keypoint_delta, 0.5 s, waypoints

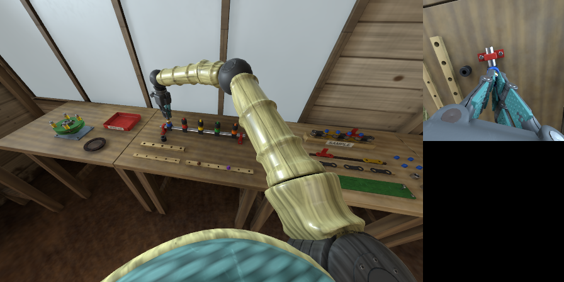R -286 529 806, 0 100 0, 61 0 79, 7. Head -22 43. Camera 665, 0 69 73, 100 0 0

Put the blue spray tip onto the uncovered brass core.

R500503500500501501500501501
